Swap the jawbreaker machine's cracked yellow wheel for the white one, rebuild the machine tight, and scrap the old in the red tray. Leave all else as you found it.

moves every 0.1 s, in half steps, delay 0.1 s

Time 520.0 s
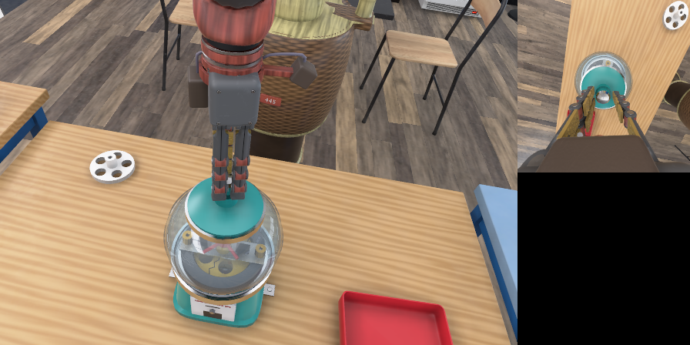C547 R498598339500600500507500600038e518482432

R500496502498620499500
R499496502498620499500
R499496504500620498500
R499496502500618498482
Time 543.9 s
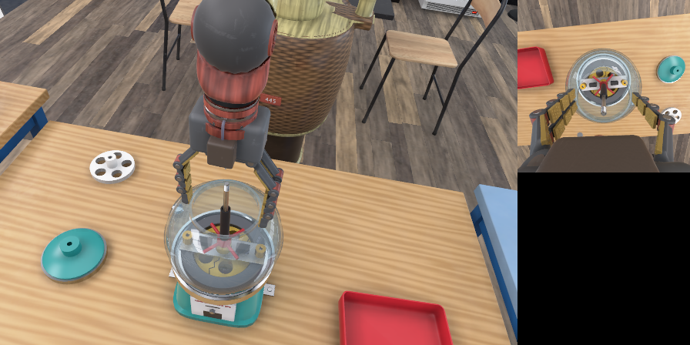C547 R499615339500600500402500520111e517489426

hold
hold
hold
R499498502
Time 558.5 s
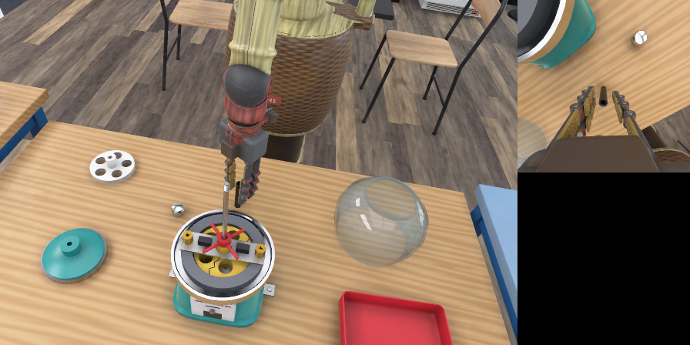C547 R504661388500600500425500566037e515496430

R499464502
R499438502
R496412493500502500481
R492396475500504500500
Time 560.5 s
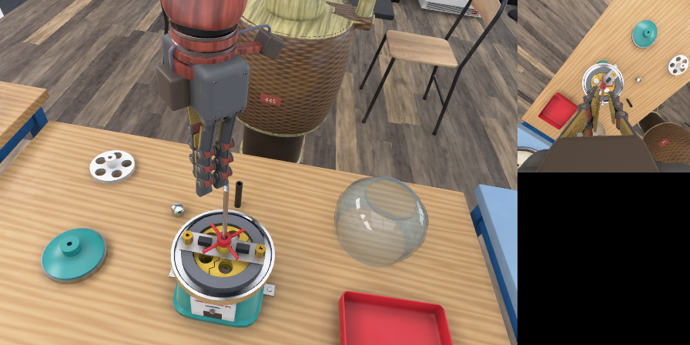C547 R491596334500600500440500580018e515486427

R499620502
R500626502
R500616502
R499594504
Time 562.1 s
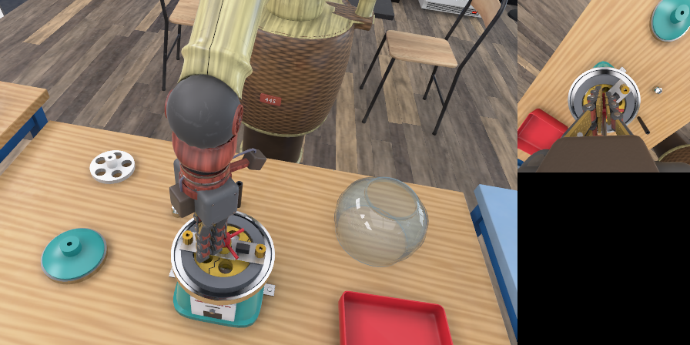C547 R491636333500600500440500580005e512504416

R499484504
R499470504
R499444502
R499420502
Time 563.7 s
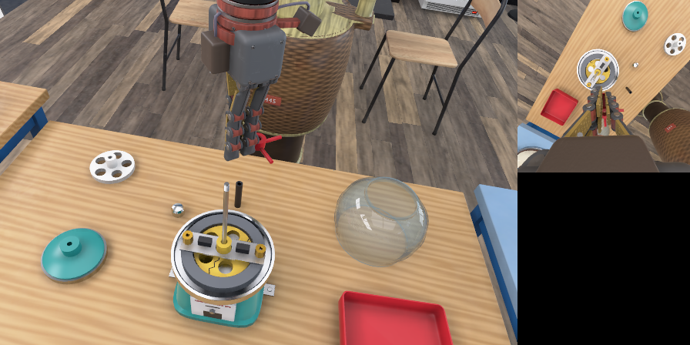C547 R505590352499600499454500589005e523471445

R539562560501522498500
R535588553501524498500
R535604553500526498500
R538610557500528500500
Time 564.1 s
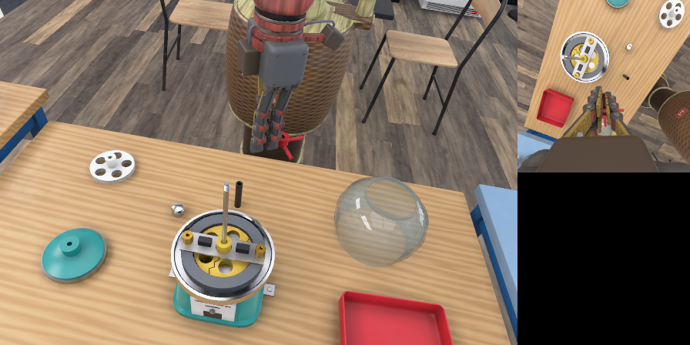C547 R513605364500600500470500595005e526472446

R539612559500528500500
R538614557498528499500
R530620548498528499500
R523624538500528498500
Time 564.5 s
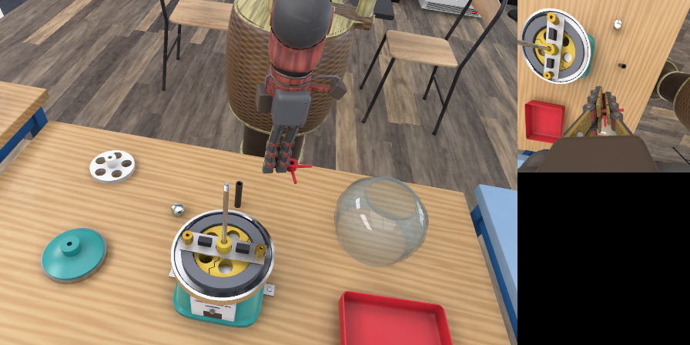C547 R521630376500600500490500600005e528480440

R514628523500528500500
R507626513498526500500
R504612509498520499500
R501592506498514499500
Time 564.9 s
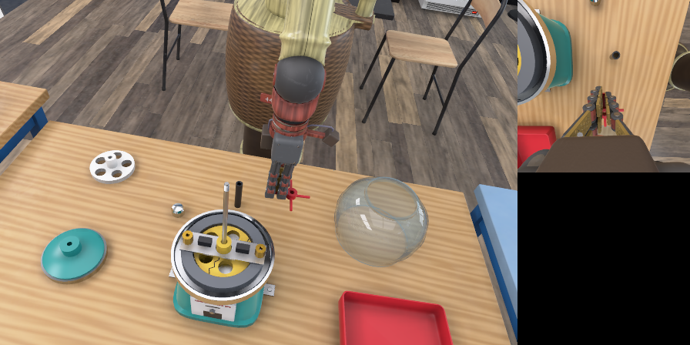C547 R524657380500600501510499600005e528497427

R499566502
R499546502498502500500
R500528500
R500518500
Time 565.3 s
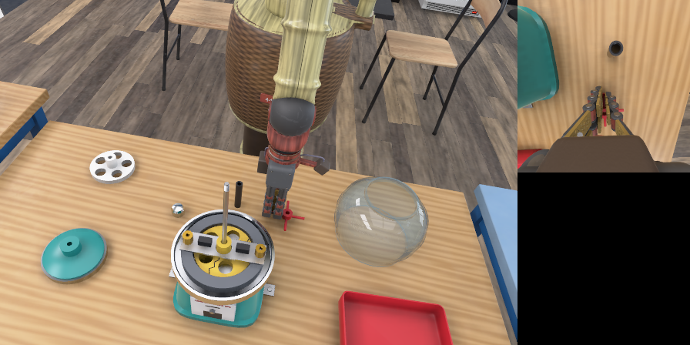C547 R525671381500600500515500599005e528506421

R499508502
R499502502
hold
hold
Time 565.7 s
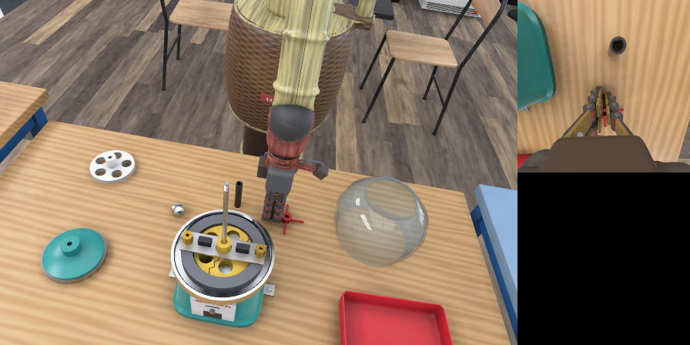C547 R525673380500600500514500599005e528507421

R499498502
hold
hold
hold
R499496502
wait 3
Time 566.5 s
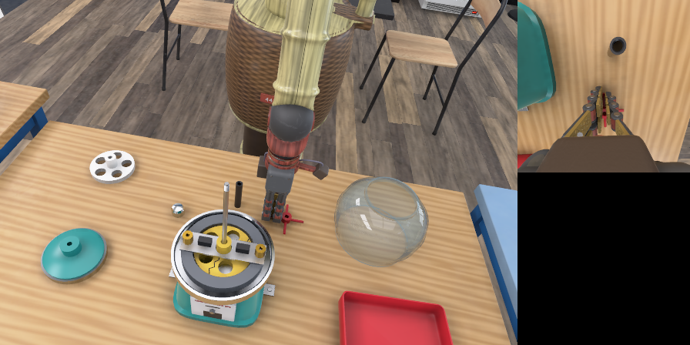C547 R525673381500600500514500599005e528507421

R500496502500500500511
hold
hold
hold
R499498502
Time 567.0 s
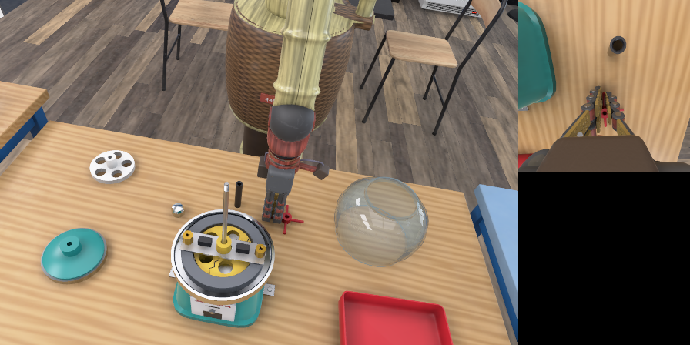C547 R525673380500600500514500599015e528507421

hold
R499496502
R499488502
R497470503
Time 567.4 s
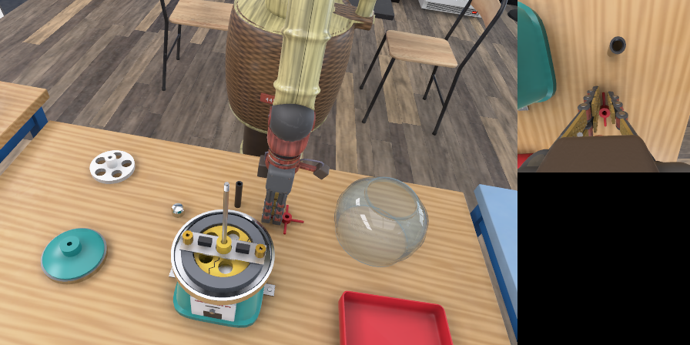C547 R525672381500600500514500599017e528507421

R496440501500496500500
R491410498500490500507
R479388491500476500500
R464380486500464500500
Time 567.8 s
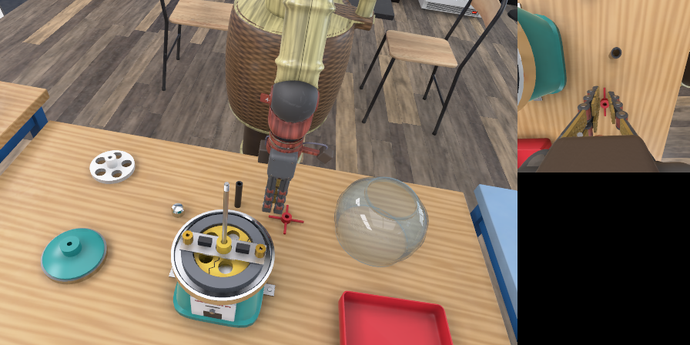C547 R523656380500600500506501600017e527494429

R445384476500456500500
R428392468502454500500
R408410458502452501500
R394430452500452502500
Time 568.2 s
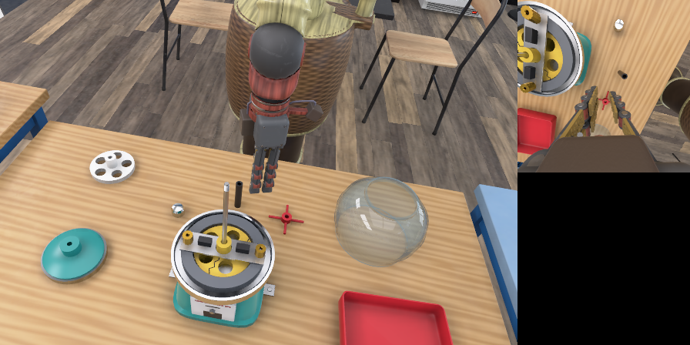C547 R509634373500600499473501596024e521483438

R385456448500452502500
R384472446500454502500
R402486441500458502500
R427494435500460502500
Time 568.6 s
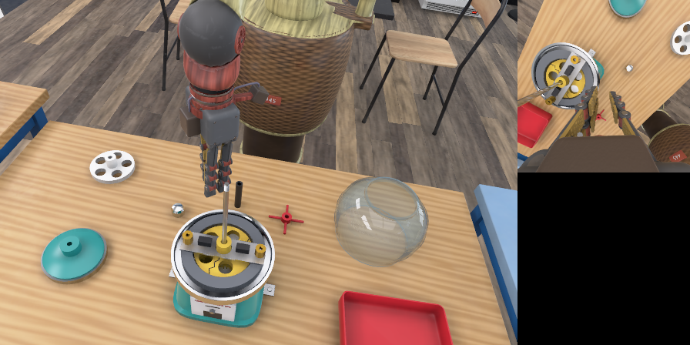C547 R488628362501600500446500584024e513485435

R461498425500462502500
R489500420499466502500
R506508431499474502500
R509520451498482500500
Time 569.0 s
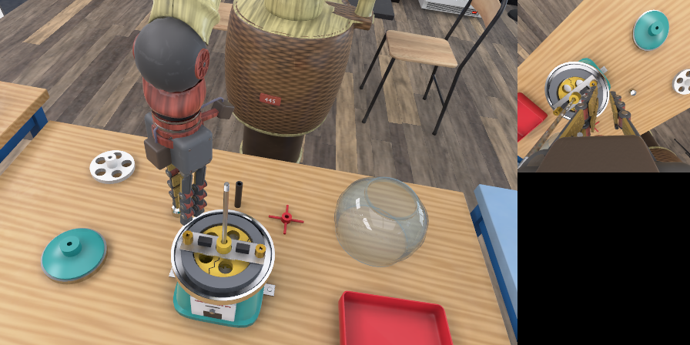C547 R482629345500600501425500566024e508496424

R506526474498490500500
R501524494
R500512502
hold
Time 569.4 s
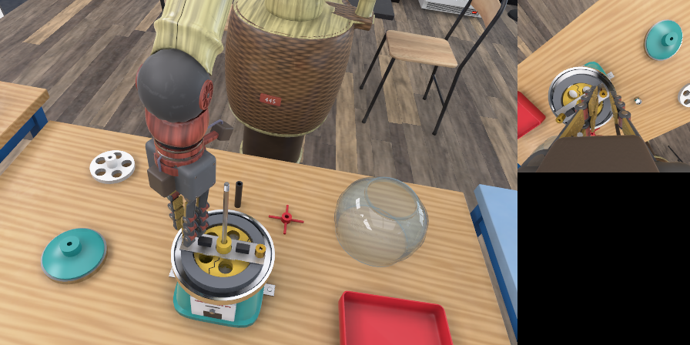C547 R482634341500600501422500563024e508500421

R500498502
hold
R499498502
hold
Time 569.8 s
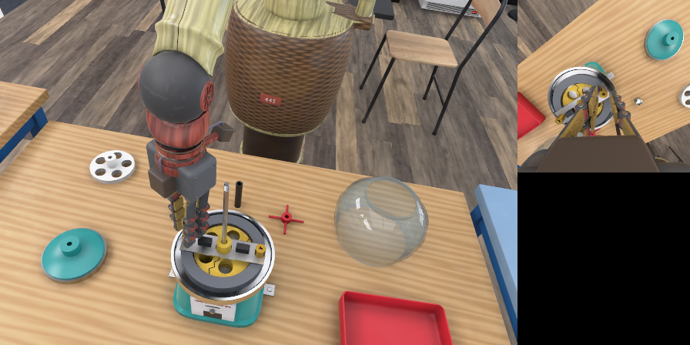C547 R482634341500600500422500563024e508500421

hold
hold
R501496504
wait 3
R500498502
R500502502
R500506502
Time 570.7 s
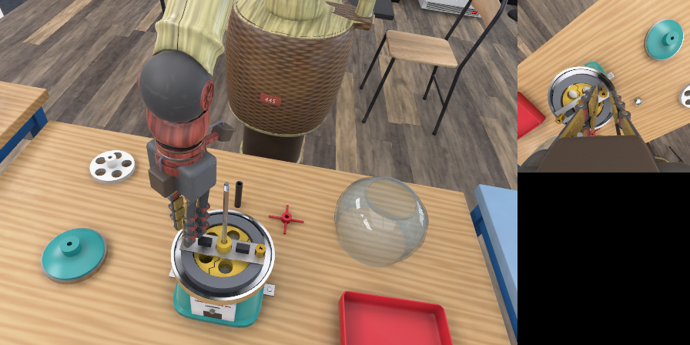C547 R483634341500600500422500563024e508500421

R499508502
R499506502
R499506502
hold
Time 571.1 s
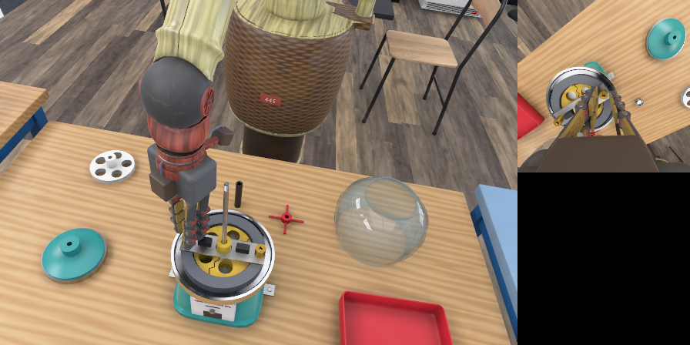C547 R483636341500600500422500563024e508501420

R499496502
hold
hold
hold
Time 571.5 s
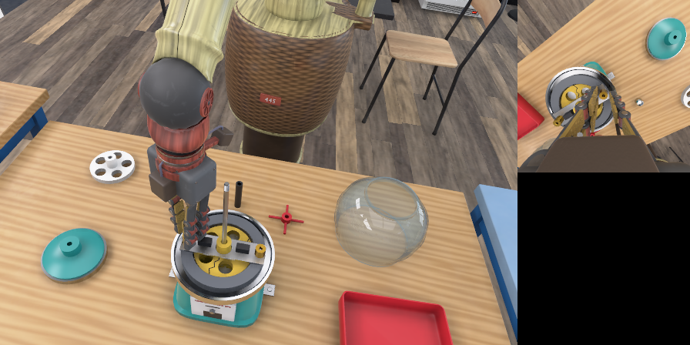C547 R483636341500600500422500563024e507501420

hold
hold
R500496502500500500485
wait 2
R499496504
hold
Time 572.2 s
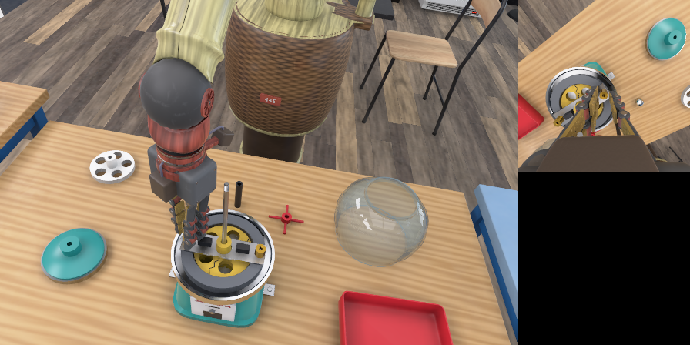C547 R483636341500600500422500563018e508501420

hold
hold
hold
hold
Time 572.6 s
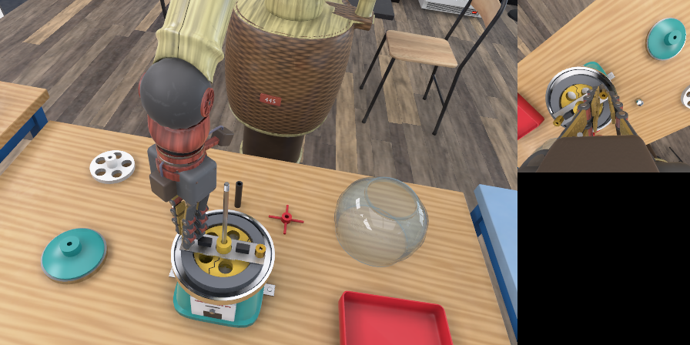C547 R483636341500600500422500563017e508501420

hold
hold
hold
R499496502500490500500
R499496502500460500500
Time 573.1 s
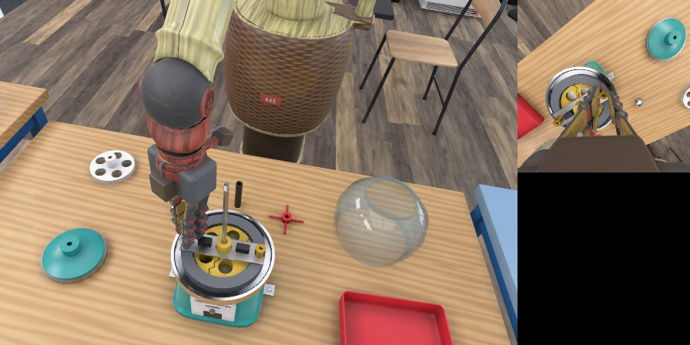C547 R483636341500600500422500562017e508501420

R499496502500426500500
R499496502500400500500
R500496502500384500500
R500496502500378502500
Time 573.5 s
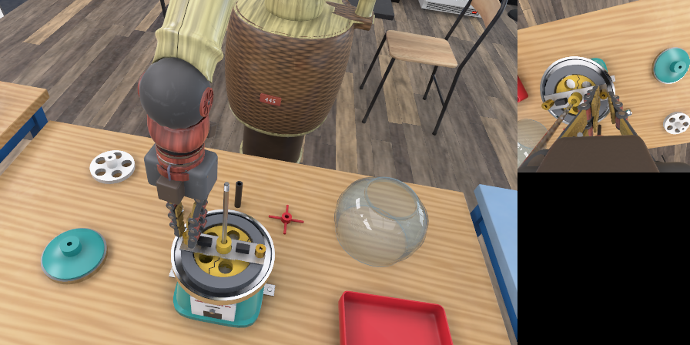C547 R482636341500600500400500509017e507501420

R500496502500378502500
R500496502500378500500
R500496502500378500500
R500496502500378500500
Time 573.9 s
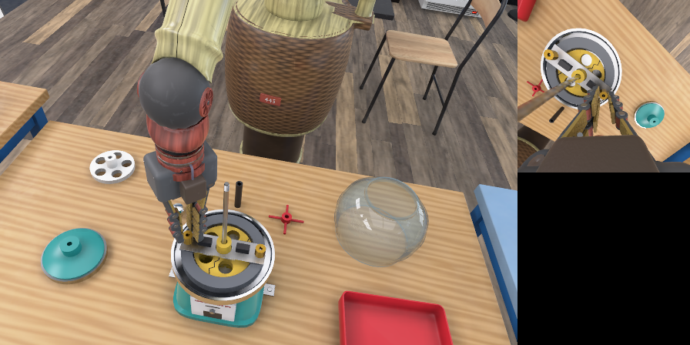C547 R482636341500600500430500429017e507501420

R503496503500376500500
R503496503499376502500
R503496503499378502500
R503496503500378500500
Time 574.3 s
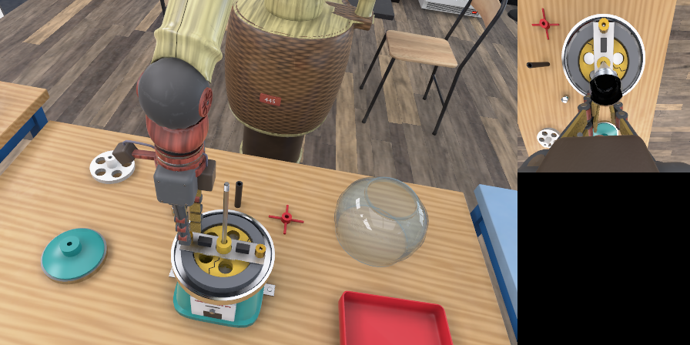C547 R482636341500600500512500401017e508501420

R503496503500382500500
R501496506500396500500
R501496506500420500500
R501496506500456500500
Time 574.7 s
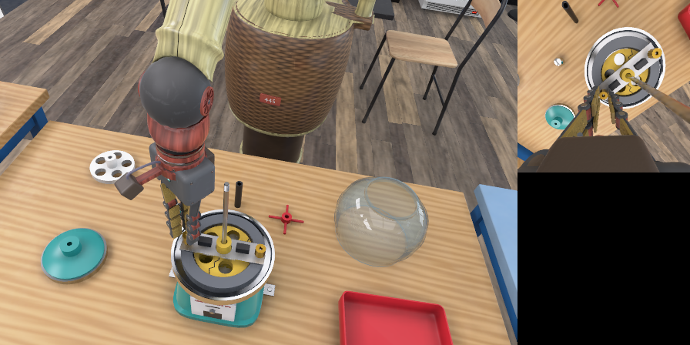C547 R483636341500600499579500439017e508501420

hold
R501496506502498500500
hold
hold
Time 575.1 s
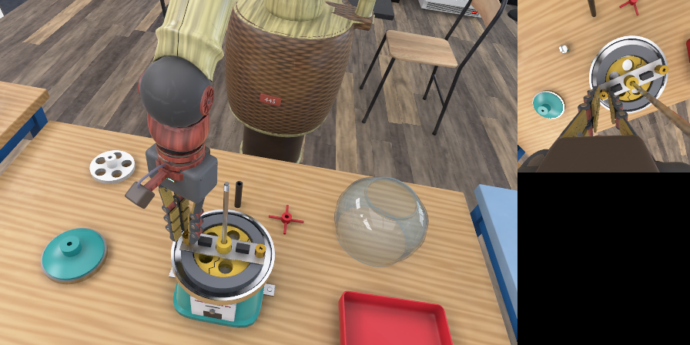C547 R483636341500600499586500450017e508501420

R500496502500500500500
hold
hold
hold
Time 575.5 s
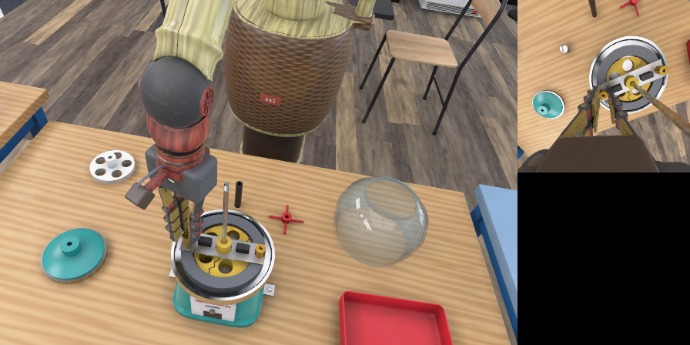C547 R483636341500600499587500450017e508501420

R500496502500500500510
R500496502500500500507
hold
hold
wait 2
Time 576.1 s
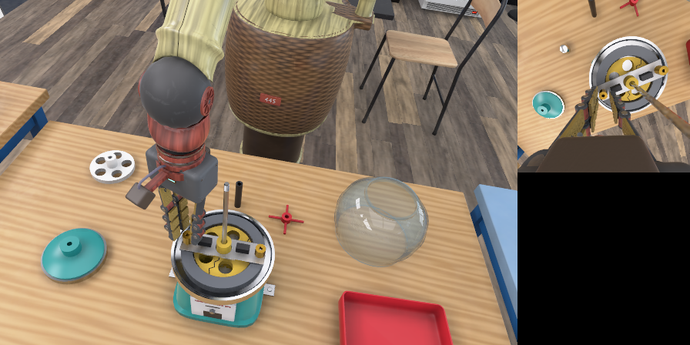C547 R483636341500600500587500450024e508501420

R499496504500506500500
R499496504500534500500
R499498504500566500500
R499498504500594500500
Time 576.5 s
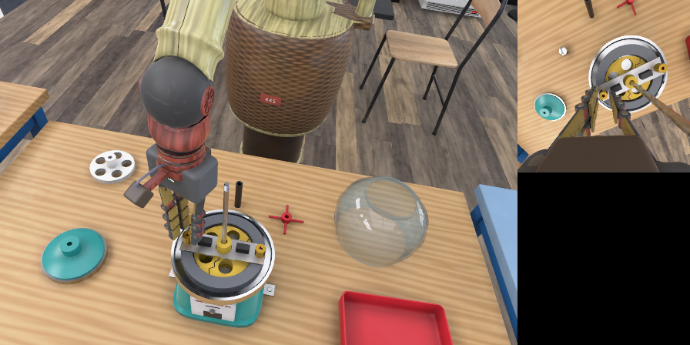C547 R483636341500600500577500437024e508501420

R500498502500612498500
R500496502500618498500
R499496502500620498500
R499496502500620500500
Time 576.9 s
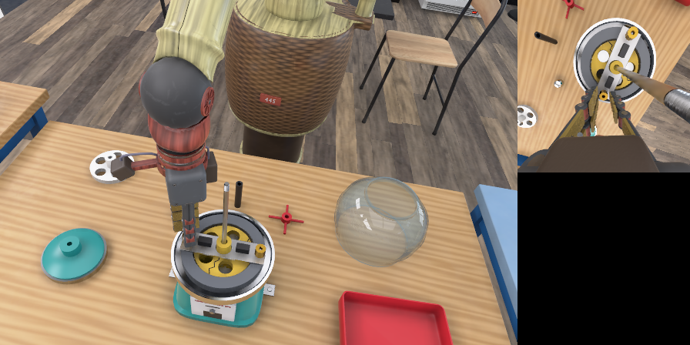C547 R483636341500600500508500400024e508501420

R499496502500620500500
R499496502500620498500
R499496502500620498500
R499498502500620500500
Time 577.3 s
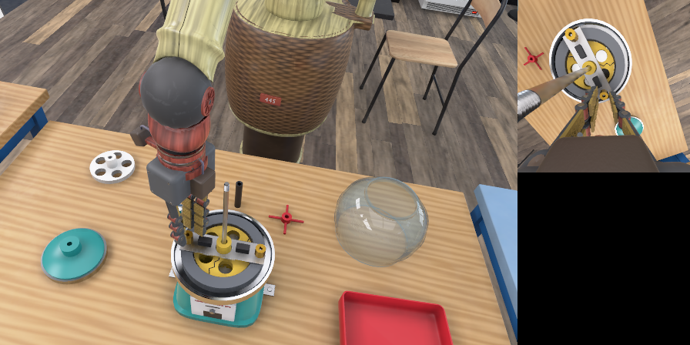C547 R483636341500600500429500430024e507501420

R499498502500620500500
R499496502500620498500
R499496504500620498500
R499496504500620498500
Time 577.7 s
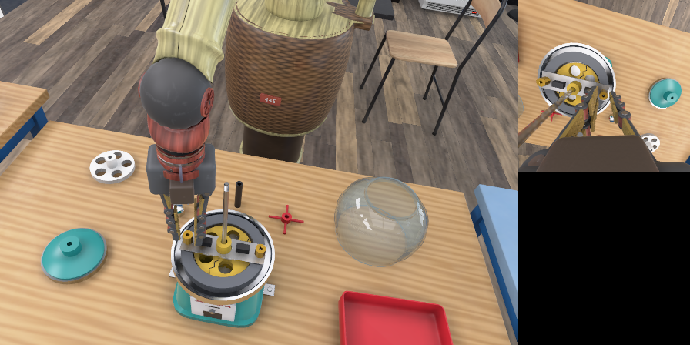C547 R482636341500600500400500499024e507501420

R499496504500620500500
R499496502500620500500
R500498502500620498500
R500498502498620499500
